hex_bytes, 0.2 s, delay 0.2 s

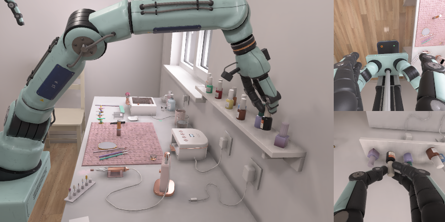R 300 204 719, 53 84 9, -17 0 98, 8, tips 0 -14 176, 15 15 177, -15 16 177. L -664 42 1100, 0 100 0, 98 0 18, 152, tips 0 92 177, 15 -91 178, -15 -91 178. Camera 629, 2 32 95, 100 -7 0

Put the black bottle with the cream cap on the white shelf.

80A8018567E982580FFFF800800800800800800800800800800800800800800800000800800800800800800800800800
